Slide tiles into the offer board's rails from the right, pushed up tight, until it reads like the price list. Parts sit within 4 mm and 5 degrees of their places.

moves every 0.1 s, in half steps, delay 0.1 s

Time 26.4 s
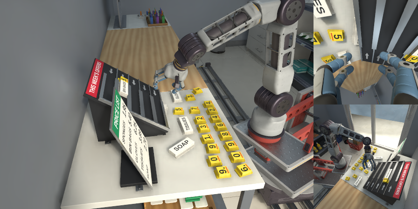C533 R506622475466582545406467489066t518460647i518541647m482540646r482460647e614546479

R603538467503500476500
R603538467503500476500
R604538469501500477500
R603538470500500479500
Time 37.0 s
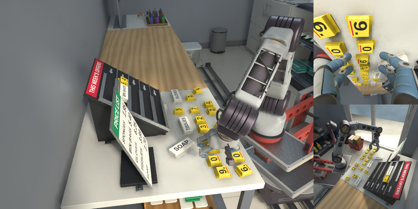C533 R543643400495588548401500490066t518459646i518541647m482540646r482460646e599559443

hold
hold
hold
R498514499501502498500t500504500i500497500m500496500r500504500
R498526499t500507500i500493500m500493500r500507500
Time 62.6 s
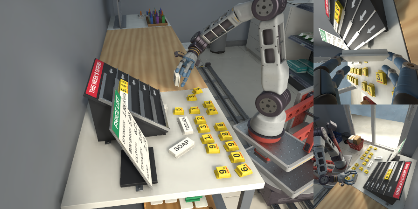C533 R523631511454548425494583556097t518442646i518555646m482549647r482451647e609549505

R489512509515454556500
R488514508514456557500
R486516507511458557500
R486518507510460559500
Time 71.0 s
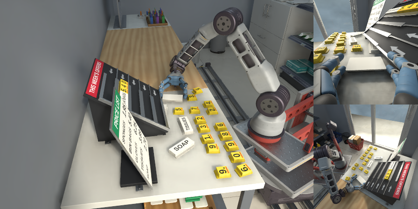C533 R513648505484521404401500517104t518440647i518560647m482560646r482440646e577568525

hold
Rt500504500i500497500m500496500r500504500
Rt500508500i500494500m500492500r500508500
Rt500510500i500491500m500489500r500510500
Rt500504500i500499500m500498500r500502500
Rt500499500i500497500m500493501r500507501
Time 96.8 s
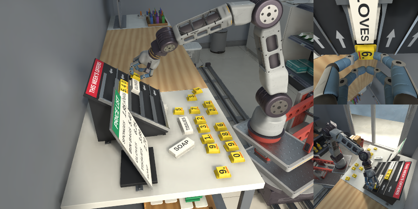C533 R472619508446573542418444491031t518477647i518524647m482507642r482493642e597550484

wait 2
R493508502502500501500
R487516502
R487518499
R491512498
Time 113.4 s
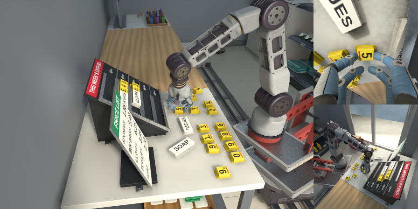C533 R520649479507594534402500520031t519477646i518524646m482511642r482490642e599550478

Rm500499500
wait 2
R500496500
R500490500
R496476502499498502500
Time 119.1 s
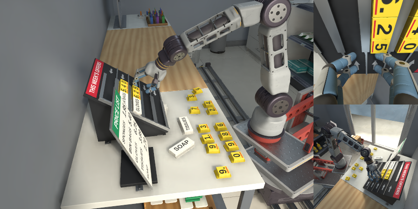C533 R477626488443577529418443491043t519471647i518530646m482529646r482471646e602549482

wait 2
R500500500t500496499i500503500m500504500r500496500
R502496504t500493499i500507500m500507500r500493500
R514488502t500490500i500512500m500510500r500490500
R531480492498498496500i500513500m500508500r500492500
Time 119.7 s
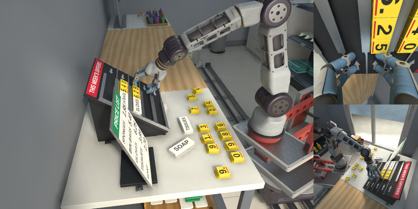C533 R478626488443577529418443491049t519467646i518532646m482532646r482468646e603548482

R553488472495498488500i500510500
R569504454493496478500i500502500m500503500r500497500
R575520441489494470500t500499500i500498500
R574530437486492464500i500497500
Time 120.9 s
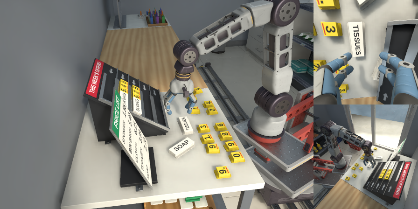C533 R518641456494600503401495485066t519460647i518541647m482540646r482460646e608547479

R512520489
R504508495498500499500
hold
hold
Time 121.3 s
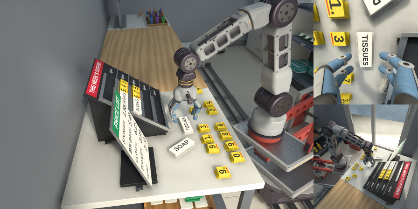C533 R522645452500600500401500484066t519460647i518541647m482540646r482460646e606548478

R499514502t500502500i500498500m500498500r500502500
R500528503t500505500i500495500m500495500r500505500
R502530501t500509500i500492500m500491500r500509500
R502518501t500510500i500489500m500489500r500511500
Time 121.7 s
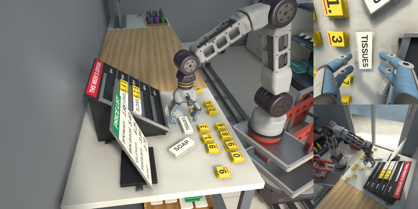C533 R522647452500600500401500484064t519460647i518540647m482540646r482460646e605548478

R500508500t500511500i500488500m500488500r500512500
Rt500511500i500488500m500488500r500512500
Rt500511500i500488500m500489500r500511500
Rt500503499i500495499m500496499r500504499
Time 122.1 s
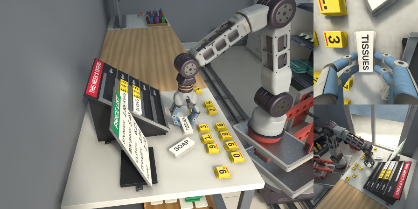C533 R522651452500600500401500484036t519475647i518526647m482526646r482474646e604548477

Rt500506498i500490497m500490497r500509497
Rt500511496i500484494m500484494r500516494
Rt500511496
hold
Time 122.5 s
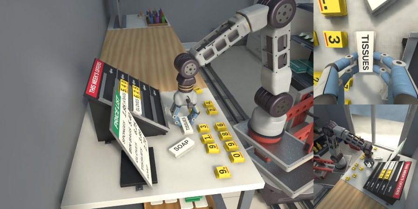C533 R522651452500600500401500484032t519476647i518524647m482524646r482476646e604548477

hold
R500496500
R500490500
R497476503499500502500
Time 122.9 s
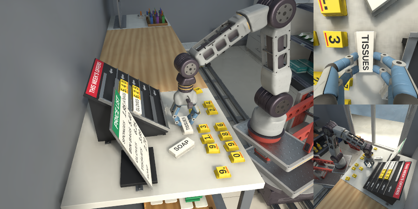C533 R522650452500600500401500484031t519477646i518524646m482523646r482476646e605548478

R494462510499500504500
R478448531499502510500
R465444555500502516500
R454450571497502521500
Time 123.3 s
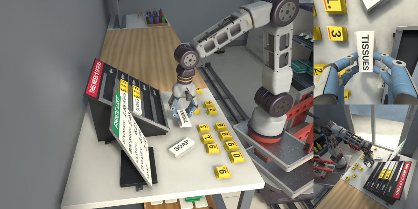C533 R519642457495600499401495485031t519477646i518524646m482523646r482476646e608547479

R447464582496502526500
R444474586496502529500
R445476587498502530500
R445478587499502531500
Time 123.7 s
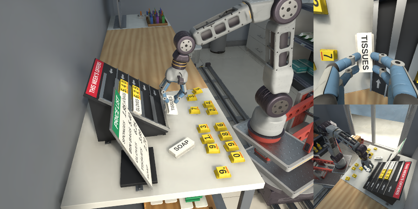C533 R508634474477597496404476487021t519482645i518519645m482523646r482476646e612546483

R445478587498502533500
R445478587496502531500
R444480586496504529500
R442484585497504524500
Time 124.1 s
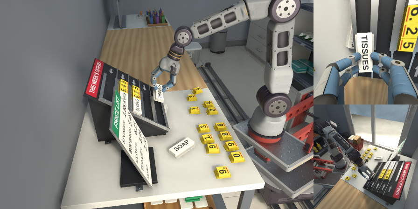C533 R495630492456590494411456489021t519482645i518519645m482523646r482476646e614546487

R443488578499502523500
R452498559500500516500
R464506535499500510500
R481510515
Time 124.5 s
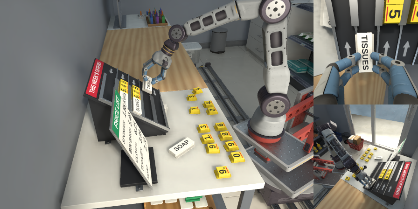C533 R484628506445583493418444490021t519482644i518519645m482523646r482476646e608547490

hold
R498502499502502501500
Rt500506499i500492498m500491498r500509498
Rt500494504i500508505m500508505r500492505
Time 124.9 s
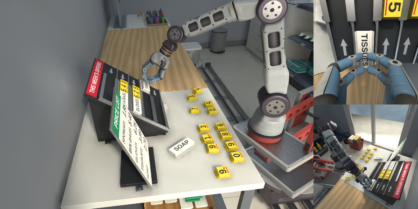C533 R483628507443582494419443491007t519487643i518510642m482510642r482491642e606548491

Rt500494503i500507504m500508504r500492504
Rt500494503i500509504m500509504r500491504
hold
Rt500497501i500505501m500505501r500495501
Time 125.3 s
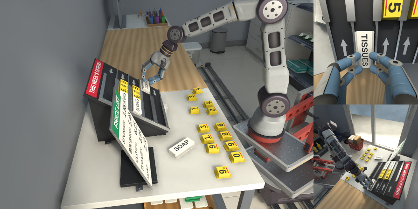C533 R483628507443582494419443491018t519482646i518516646m482517646r482484646e606548491

Rt500494500i500507500m500507500r500493500
R503498500t500491500i500510500m500510500r500490500
R504496498t500489500i500511500m500511500r500489500
R507496498498500499500i500509500
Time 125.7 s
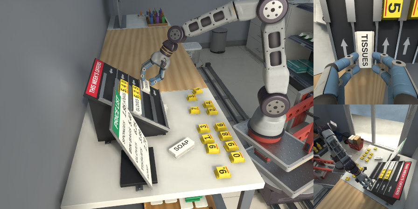C533 R483628507443582494419443491034t519475647i518524646m482525646r482475646e606548491

Rm500505500r500495500
hold
hold
R496504499
R490512499
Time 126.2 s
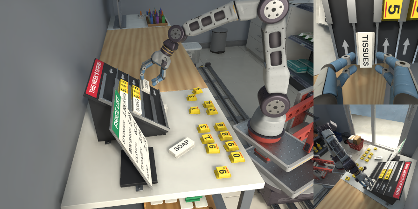C533 R484628507444582493418443491047t519469647i518531646m482531647r482469647e607548491

R487518499
R487520499
R490516499
hold
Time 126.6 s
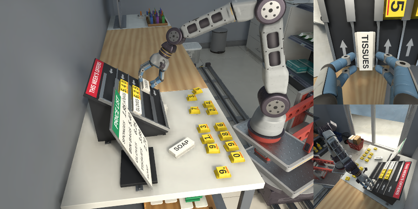C533 R482631507444582493418443491047t519469647i518532646m482531647r482469647e604548491

R498502499
hold
hold
Rt500503500i500498500m500498500r500502500
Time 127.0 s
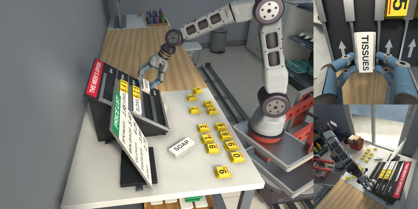C533 R481632506444582493418443491047t519469647i518532646m482531647r482469647e603548491

Rt500506500i500494500m500494500r500506500
Rt500509500i500491500m500491500r500509500
Rt500511500i500489500m500489500r500511500
Rt500506500i500495500m500495500r500505500
Rt500502499i500497499
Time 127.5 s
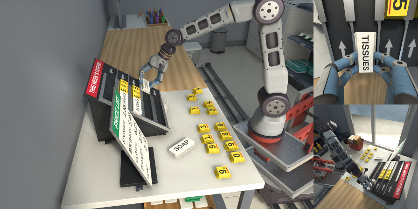C533 R481632506444582493418443491033t519476647i518525647m482525647r482476647e603548491

Rt500505497i500492497m500492497r500507497
Rt500508497i500489496m500489496r500511496
hold
Rr500510497
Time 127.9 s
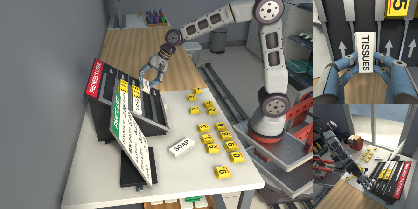C533 R481632506444582493418443491032t519477647i518524646m482524646r482476646e603548491

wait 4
R500500494
R501502487
R503502476503500500500
R503500466
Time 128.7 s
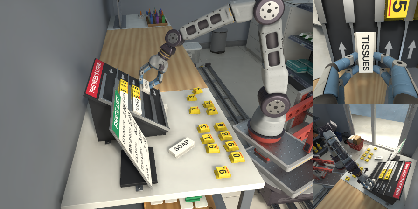C533 R481632505444582493418443491032t519477647i518524646m482524646r482476646e603548491

R504500453500500500500
R505500449
R505500451
R503500460
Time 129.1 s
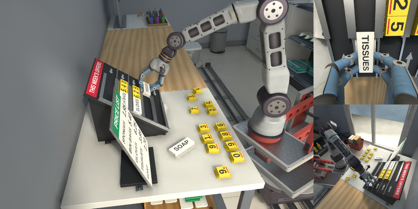C533 R482632496444582494418443491032t519477647i518524646m482524646r482476646e605548489

R503500476
hold
hold
hold
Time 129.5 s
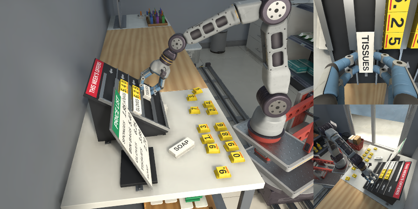C533 R482632491444582494418443491032t519477647i518524646m482524646r482476646e606548487

R500500497t500504499i500495499m500495499r500505499
R501498496t500499500i500499500m500499500r500501500
R501498496i500501500m500501500r500499500
R503498497
R501498498t500499500i500501500m500501500r500499500
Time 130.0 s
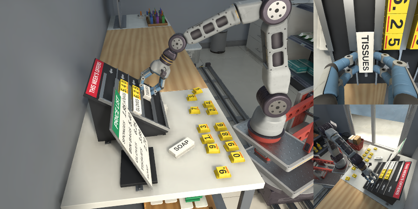C533 R482632490444582494418443491034t519475647i518525646m482525647r482475647e606548487

R504494501i500501500m500501500r500499500
R513488503t500495500i500505500m500505500r500495500
R529480507503500497500t500492500i500508500m500508500r500492500
R553482512509504489500t500489500i500511500m500511500r500490500
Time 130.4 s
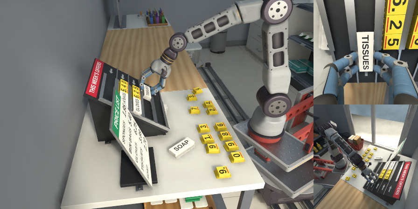C533 R484631490444582494418443491038t519473647i518527646m482527647r482473647e608547487

R576492519517506480500t500489500i500512500m500511500r500489500
R589506522525508474500i500508500
R591518524529510470500i500504500
R590524525532510467500
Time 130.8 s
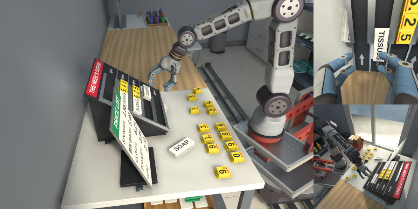C533 R498629494454588505412454488063t519461647i518540647m482539647r482462647e618546486

R588526527533510465500
R590528525532512467500
R590532525532512467500
R587536525529510470500
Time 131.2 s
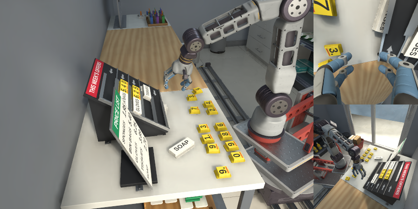C533 R518634500476593529403479488065t519460647i518540647m482540647r482460647e622545485

R578538523525508474500
R558534516517506483500
R535530509511504491500
R517518504505502494500
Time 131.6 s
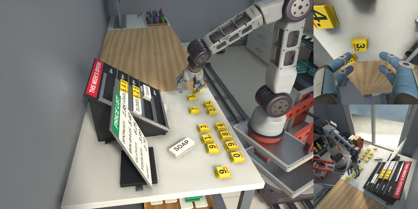C533 R534641505494589546400497491065t519460647i518540647m482540647r482460647e623545485

hold
R500502500
hold
hold
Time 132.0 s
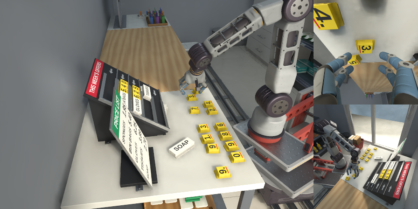C533 R536644506496588548400500492065t519460647i518540647m482540647r482460647e622545485

hold
R502516501t500504500i500496500m500497500r500504500
R500530503t500507500i500493500m500493500r500507500
R500530503t500510500i500490500m500490500r500510500
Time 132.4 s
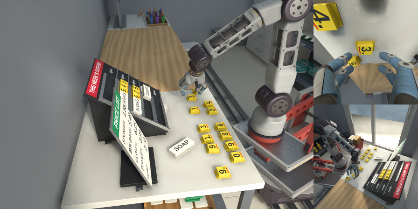C533 R536646506496588548400500492062t519461647i518539647m482539647r482462647e622545485

R500518500499500502500t500511500i500489500m500488500r500511500
Rt500511500i500488500m500488500r500512500
R500502500t500511500i500488500m500488500r500512500
Rt500503499i500497499m500497499r500503499
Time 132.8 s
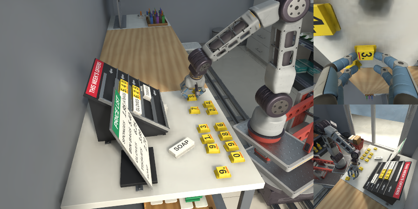C533 R536649506496588547400500492035t519475647i518526647m482526647r482474647e620545484

Rt500506498i500493498m500494498r500506498
Rt500507497i500489496m500493497r500507497
hold
Rt500508498i500487496m500494498r500506498
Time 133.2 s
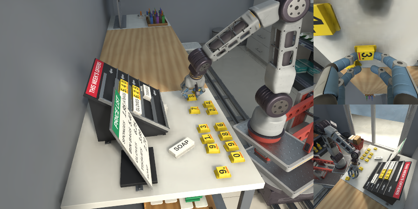C533 R536649506496588547400500492033t519477646i518526647m482518645r482482645e620545484

hold
Rm500498500r500502500
Rt500507498i500488496
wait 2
Rt500504499i500494499
Rt500501500i500500501
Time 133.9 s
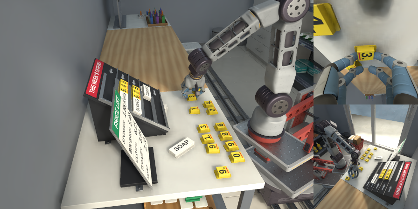C533 R536649506496588547400500492033t519477646i518526647m482514644r482487644e620545484

Rt500499500i500501500m500501500r500499500
hold
Rt500498500i500501499m500502500r500498500
Rt500498500i500502500m500502500r500498500
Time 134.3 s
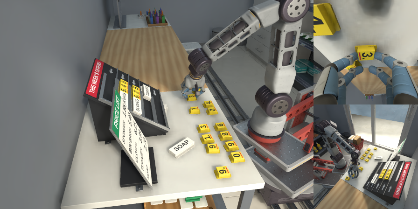C533 R536649506496588547400500492036t519476647i518527647m482514644r482486644e620545484

Rt500495500i500505500m500506501r500494501
Rt500492500i500508500m500514502r500486502
Rt500490500i500510500m500518502r500482502
Rt500489500i500511500m500518502r500481502
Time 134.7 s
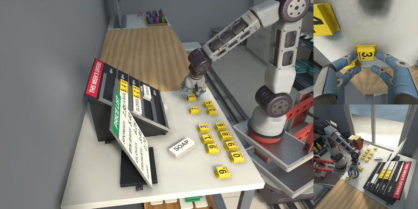C533 R536649506496588547400500492048t519469647i518533647m482523645r482477645e620545484

Rm500513501r500486501
Ri500504500m500508500
Ri500501500m500504500
Ri500499500
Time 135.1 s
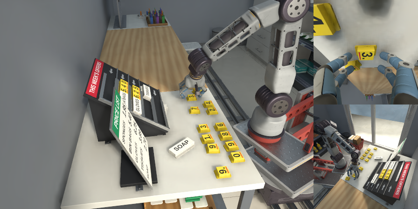C533 R536649506496588547400500492066t519460647i518541647m482539646r482461647e620545484

Rr500499500
R500496500
R500490500
R500484500
R500480500
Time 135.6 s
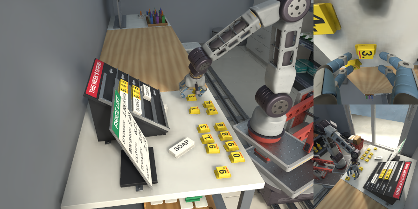C533 R536648506496588547400500492065t519460647i518541647m482540647r482460647e620545484

R500476500
R500482500
R500492500
hold
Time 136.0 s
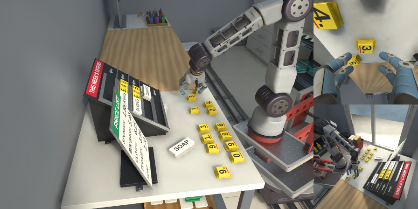C533 R536644506496588547400499492065t519460647i518541647m482540647r482460647e623545485

hold
R500514500t500504500i500497500m500497500r500504500
R498528499501502498500t500507500i500493500m500493500r500507500
R497528500t500510500i500490500m500490500r500510500
R497518500t500511500i500489500m500488500r500511500
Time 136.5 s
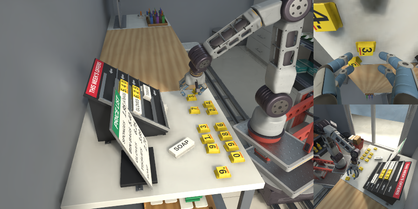C533 R536647506497588548400500493059t519463647i518538647m482537647r482463647e621545485

R500508500t500511500i500488500m500488500r500512500
Rt500511500i500488500m500488500r500512500
Rt500502499i500497499m500498499r500502499
Rt500504498i500493497m500495498r500505498
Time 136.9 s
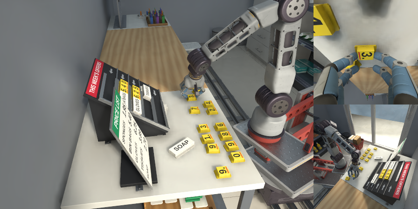C533 R536649506497588548400500493034t519476647i518526647m482524647r482476647e619545484

Rt500507497i500489496m500493497r500507497
hold
Rm500495499
Ri500489497
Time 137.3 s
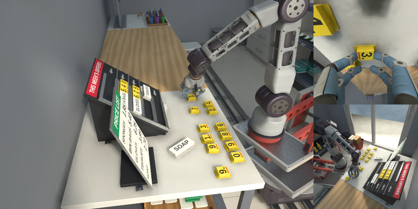C533 R536649506497588548400500493033t519476646i518526646m482517644r482483644e619545484

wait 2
Rt500503499i500494499
Rt500501500i500500501
Rt500499500i500501500m500501500r500499500
Rm500502500
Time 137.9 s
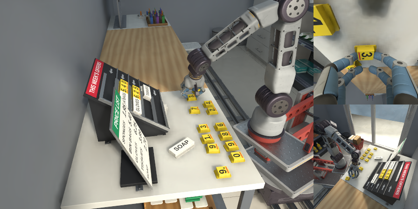C533 R536649506497588548400500493034t519476646i518526647m482515644r482485644e619545484

Rt500498500i500501499r500498500
Rt500498500i500502500m500502500r500498500
Rt500495500i500505500m500506501r500494501
Rt500492500i500508500m500514502r500486502
